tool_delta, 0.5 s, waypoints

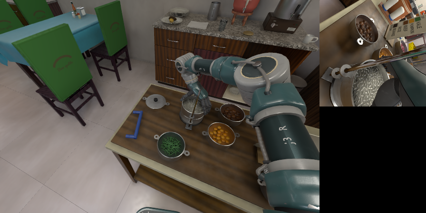R 176 506 445, -18 96 -19, 89 8 -45, 96, tips 18 -25 117, 22 115 119, 4 113 124, -12 107 122, -28 104 102. Base. Head 7 49. Camera 603, 0 75 66, 100 0 0

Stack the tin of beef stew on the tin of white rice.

R482495432493500475500t496493493i499513490m500514488r500516488l498518485 B500500500
